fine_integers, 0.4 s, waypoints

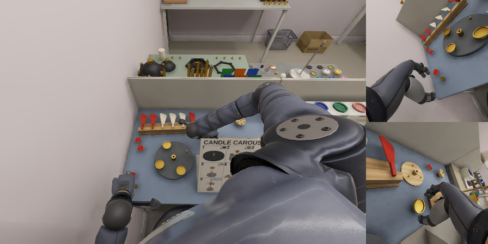R 360 -390 812, -21 -4 -98, 18 -98 0, 57, tips 15 11 124, 24 83 126, 6 82 125, -10 40 66, -21 39 60. L 341 55 905, 11 19 -98, -88 47 0, 52, tips 15 -13 125, 24 -80 126, 6 -80 125, -10 -41 66, -21 -39 59. Base. Head -35 55. Camera 109 -42 1575, 46 -33 -82, -58 -81 0
35995,-39013,81211,30910,2788,-3265,5672,1488,1078,12447,2398,8257,12572,649,8243,12526,-1026,3986,6600,-2120,3941,5973,34099,5518,90498,-15166,25254,1619,5219,1523,-1306,12459,2411,-8048,12579,608,-8001,12542,-958,-4075,6581,-2094,-3945,5924,0,0,0,-6193,9663

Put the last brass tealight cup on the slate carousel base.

35995,-39013,78611,30910,2821,-3297,5647,1493,1074,12448,2396,8276,12572,650,8256,12526,-1033,3981,6590,-2083,3945,5994,34100,5436,90408,-15064,25337,1600,5219,1450,-1229,12459,2409,-8065,12580,605,-8005,12538,-960,-4075,6586,-2069,-3947,5934,-1,0,-1,-6174,9663
